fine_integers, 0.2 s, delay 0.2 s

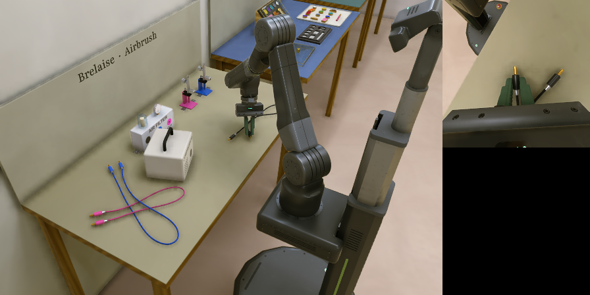R 378 -229 28, -22 30 -93, 81 59 0, 12. Base. Camera -162 957 998, 38 -67 -63, -87 -50 1
37764,-22877,2796,-12687,-24910,-2461,1227,0,0,0

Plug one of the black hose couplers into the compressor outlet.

38750,-18707,5573,-17383,-24156,-2656,19,-3,0,0
